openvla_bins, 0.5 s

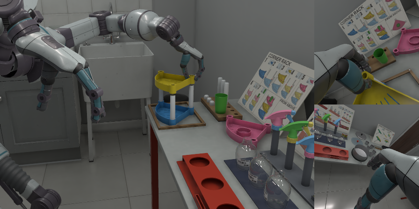R -192 7 744, 2 94 35, 94 10 -32, 119, tips 21 -14 152, 30 130 154, 6 130 155. L 157 -130 1576, -3 93 38, -96 7 -25, 18, tips 22 -41 152, 33 -79 154, 10 -81 154. Base. Camera 624, -1 -94 -35

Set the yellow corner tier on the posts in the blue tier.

128 128 128 128 128 128 255 128 128 128 128 128 128 128 128 128 127 138 131 128 128 128 7 128 128 128 128 128 128 128 128 128 128 128 128
